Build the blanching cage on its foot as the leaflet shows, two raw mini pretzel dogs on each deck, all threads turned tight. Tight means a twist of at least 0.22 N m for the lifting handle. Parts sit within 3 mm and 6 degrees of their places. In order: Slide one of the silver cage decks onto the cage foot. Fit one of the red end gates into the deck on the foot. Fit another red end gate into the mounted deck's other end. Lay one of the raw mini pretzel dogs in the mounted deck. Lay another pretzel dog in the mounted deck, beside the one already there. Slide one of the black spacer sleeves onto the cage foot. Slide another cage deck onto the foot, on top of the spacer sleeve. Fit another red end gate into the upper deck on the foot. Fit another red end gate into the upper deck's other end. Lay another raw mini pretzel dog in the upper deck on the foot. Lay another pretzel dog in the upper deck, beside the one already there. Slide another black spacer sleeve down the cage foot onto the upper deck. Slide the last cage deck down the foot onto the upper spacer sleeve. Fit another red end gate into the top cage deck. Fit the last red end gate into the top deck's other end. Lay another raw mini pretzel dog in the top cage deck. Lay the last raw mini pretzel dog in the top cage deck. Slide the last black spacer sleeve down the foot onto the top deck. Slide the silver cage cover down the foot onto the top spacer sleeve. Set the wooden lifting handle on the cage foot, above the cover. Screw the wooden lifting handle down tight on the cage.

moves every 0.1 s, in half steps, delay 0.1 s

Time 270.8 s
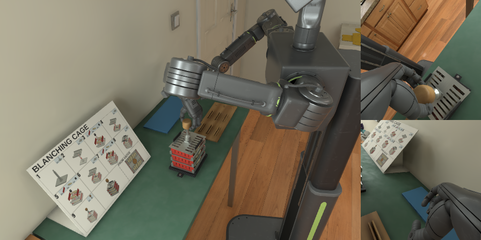C536 R510681538489593465401486496018t514518590i514561592m505537562r491534555l482533550e597603575 L498660464474594522427466559033t512483604i518437605m503438605r490445602l476443592e500580404

hold
Lt500496500i499505500m500502500
Lt500499500i500501500m500501500
Lt500501500i500499500m500499500r500499500l500499500
Lt500501500i500499500m500498500r500498500l500498500
Lt500502500i500498500m500498500r500497500l500497500
Lt500503500i500498500m500498500r500497500l500497500
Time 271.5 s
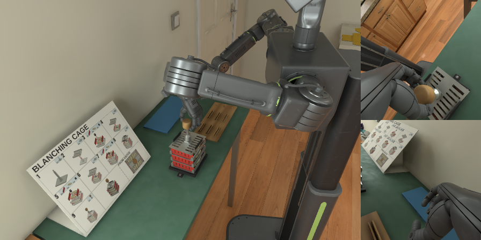C536 R510681538489593465401486496018t514518590i514561592m505537562r491534555l482533550e597603575 L498660464474594521427466560036t512484604i518435606m503436606r490443602l476441592e500580405

Lt500505500i500495500m501495500r500492500l500492500
Li500496500m501495499r500489500l501492500
Li500499500m501497499l501493500
Ll500495500
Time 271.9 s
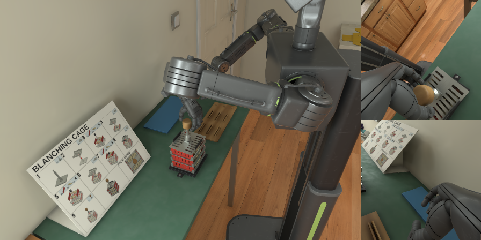C536 R510681538489593465401486496018t514518590i514561592m505537562r491534555l482533550e597603575 L498660464473594521427466560045t512489604i518431606m503431605r490434602l477433592e500580404

L503500499500490500500t501501500
L503500499500468500500e501496503
L504500501500438500500
L504498501500402500500e501490490
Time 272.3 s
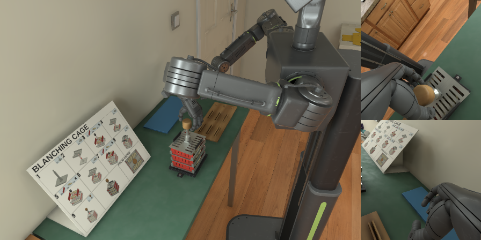C536 R510681538489593465401486496018t514518590i514561592m505537562r491534555l482533550e597603575 L498660464472594519423466553046t513490604i518432606m504431605r490431602l477429592e500580404

L505498504500376500500
L503498503500360500500e495508465
L503498505502354501500e493516458
L501500503502350501500e493518451
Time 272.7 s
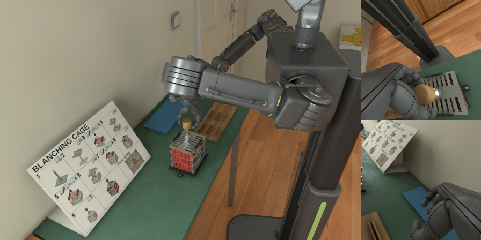C536 R510681538489593465401486496018t514518590i514561592m505537562r491534555l482533550e597603575 L498660464466594497406465496046t513490604i518432606m504431605r490431602l476429592e500579402

L499498504502350501500
L497498501502350501500e500498462
L497498503502350501500
L497498501502350501500e508470482
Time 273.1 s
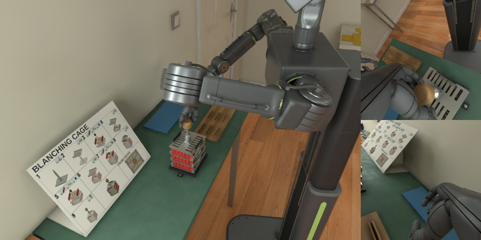C536 R510681538489593465401486496018t514518590i514561592m505537562r491534555l482533550e597603575 L498660464477593473439464429046t513490604i518432606m504431605r490431602l476429592e500580395

L497498501502350501500e513460494
L498498499503350499500e510470495
L497498497502350501500e506482496
L497498497502350501500e502494501
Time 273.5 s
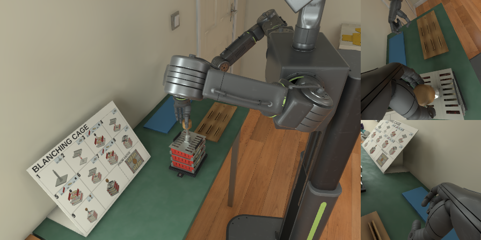C536 R510681538489593465401486496018t514518590i514561592m505537562r491534555l482533550e597603575 L498660464503593465510464407046t513490604i518432606m504431605r490431602l476429592e501574393

L496498494502350501500e499500502
L496500494501348503500e494518506
L498500493501348503500e491526510
L498498493501348503500
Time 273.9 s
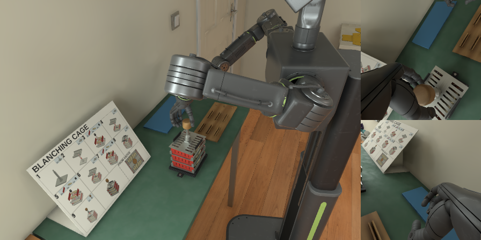C536 R510681538489593465401486496018t514518590i514561592m505537562r491534555l482533550e597603575 L498660464528593478574464443046t513490604i518432606m504431605r490431602l476429592e501574393

L500498494501350503500
L502500492499350502500
L504500493499358502500e504494546
L504498493497376501500e511478550
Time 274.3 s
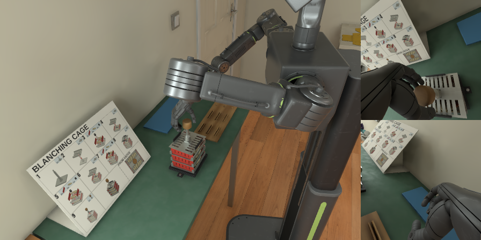C536 R510681538489593466401486496018t514518590i514561592m505537562r491534555l482533550e597602575 L498660464534594505593465514046t513490604i518432606m504431605r490431602l476429592e500577396

L502498492497404501500e512476542
L504498495497440501500
hold
hold
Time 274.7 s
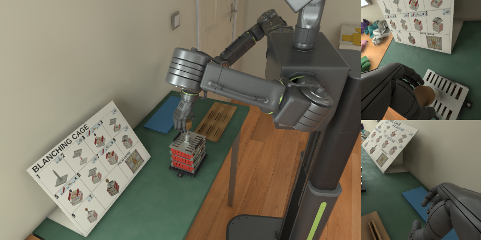C536 R510681538489593465401486496018t514518590i514561592m505537562r491534555l482533550e597603575 L498660464527594520574466558046t513490604i518432606m504431605r490431602l476429592e502574402

hold
hold
hold
Lt500495500i500504499m500504500r500504500l500503500
Li500505499r500505500l500504500
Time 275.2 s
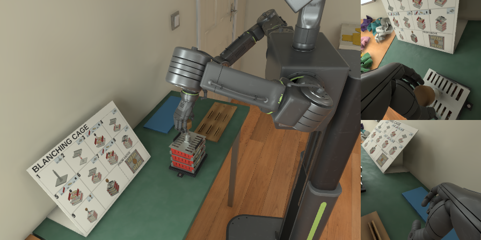C536 R510681538489593465401486496018t514518590i514561592m505537562r491534555l482533550e597603575 L498660464526594521573466560046t513490604i518432606m504431605r490431602l476429592e502574403

Lt500495500i500505500m500504500r500505500
Lt500496500i500504500m500504500r500505500l500504500
Lt500496500i500501500m500504500r500505500l500504500
Li500499500m500504500r500505500l500504500
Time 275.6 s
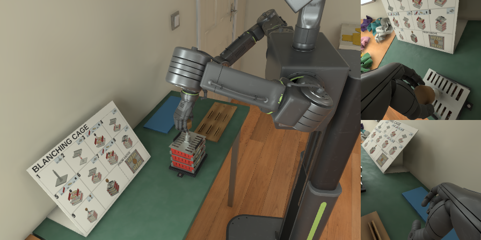C536 R510681538489593465401486496018t514518590i514561592m505537562r491534555l482533550e597603575 L498660464527594521573466560035t513484604i518437605m504437605r490438602l476435592e502574403

Lt500501500m500504500r500505500l500504500
Lt500497499i500503500m499500500r500502500l500504500
Lt500492499i499505500m500501500
Lt500493499i499503500r500499500
L501498496502508501500i500503499m500502499r500501500
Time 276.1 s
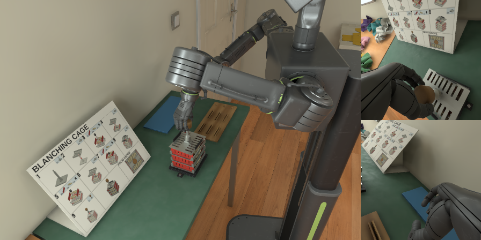C536 R510681538489593465401486496018t514518590i514561592m505537562r491534555l482533550e597603575 L498660464527594521573466560033t513483604i518437605m503437605r490442602l476440592e502574403

L501498498502532501500i500504499r500501500
L500500500502564501500
L501500503500600500500e497500476
L501500503500626500500
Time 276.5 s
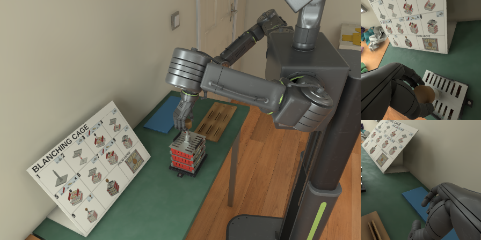C536 R510681538489593465401486496018t514518590i514561592m505537562r491534555l482533550e597603575 L498660464530594516583466544033t513483604i518437605m503438605r490443602l476440592e502574402

L503498503500640500500t499493499i500504500e489524448
L503498503500646500500m501502500
L505498504502650501500t499492499i500505500m501503500
L506500502502650501500i500506499
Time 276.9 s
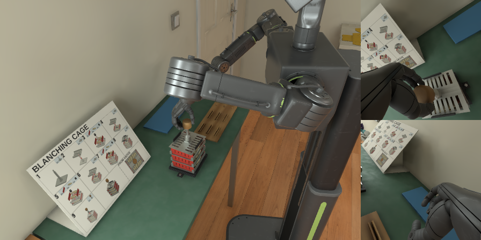C536 R510681538489593465401486496018t514518590i514561592m505537562r491534555l482533550e597603575 L498660464533594491591466477033t513483604i518437605m503437605r490443602l476440592e501576395

L506500502502650501500e495522463
L506500500502650501500
L509500499502650501500
L509500497502650501500
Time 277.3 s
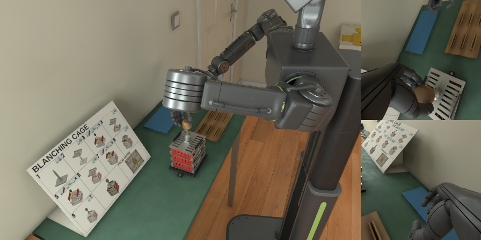C536 R510681538489593465401486496018t514518590i514561592m505537562r491534555l482533550e597603575 L498660464516594470545466418033t513482604i518437605m504437605r490443602l476440592e500580389

L508500496500650500500
L508500494500652500500e491548508
L508500494500652500500e492544518
L507500492501652498500e493538527
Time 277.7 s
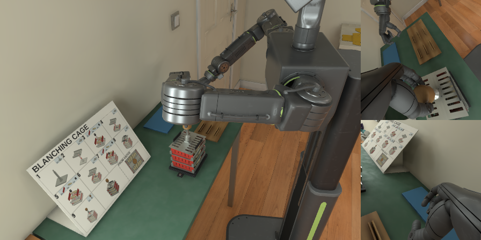C536 R510681538489593465401486496018t514518590i514561592m505537562r491534555l482533550e597603575 L498660464489594468472466410033t513482605i518437605m504437605r490443602l476440592e498587387

L505500491501652498500e495526534
L505500491500652500500e497512541
L505500491500652500500e500494546
L503500490500650500500e504468558
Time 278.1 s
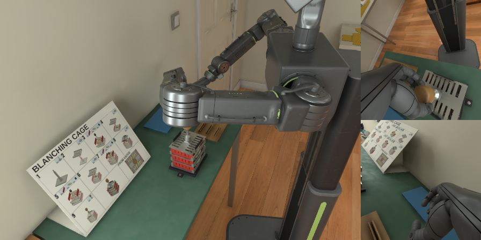C536 R510681538489593466401486496018t514518590i514561592m505537562r491534555l482533550e597603575 L498660464469594486415466459033t513482604i518437605m504437605r490443602l476440592e498591391

L501500492500650500500e509448562
L501500492500644500500e515434564
L498500493499624502500e514448553
L500498494499596502500e512460540
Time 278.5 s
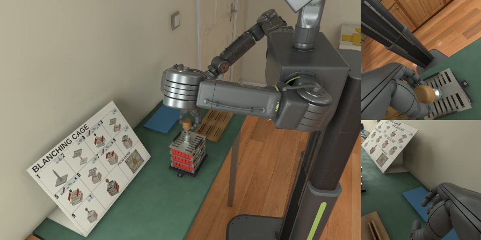C536 R510681538489593465401486496018t514518590i514561592m505537562r491534555l482533550e597603575 L498660464469594513412466532033t513483605i518437605m504438605r490443602l476440592e499585400

L499498496499558502500
L501498496500530500500
L501500496
hold
